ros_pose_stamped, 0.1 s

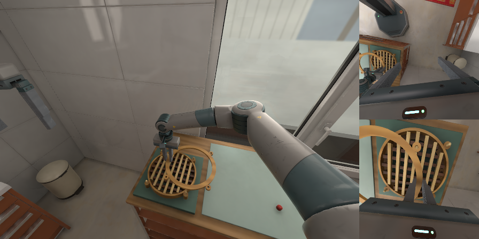R 622 26 111, -1 -2 -100, 31 95 -2, 20. L 475 426 499, 0 0 -100, 0 100 0, 128. Base. Camera 144 -4 740, 80 -6 -59, -7 -100 0
right_pose: {position: {x: 0.6222, y: 0.0259, z: 0.1109}, orientation: {x: -0.159, y: -0.987, z: 0.009, w: 0.003}}
right_gripper: {position: 0.0200}
left_pose: {position: {x: 0.4746, y: 0.4261, z: 0.4992}, orientation: {x: 0.000, y: -1.000, z: 0.000, w: 0.001}}
left_gripper: {position: 0.1280}
base: {forward: 0.0000, left: 0.0000, turn_left: 0.000}

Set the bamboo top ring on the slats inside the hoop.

right_pose: {position: {x: 0.6248, y: 0.0902, z: 0.1138}, orientation: {x: -0.163, y: -0.987, z: 0.012, w: 0.002}}
right_gripper: {position: 0.0000}
left_pose: {position: {x: 0.4746, y: 0.4260, z: 0.4991}, orientation: {x: 0.000, y: -1.000, z: 0.000, w: 0.001}}
base: {forward: -0.0002, left: -0.0001, turn_left: 0.000}
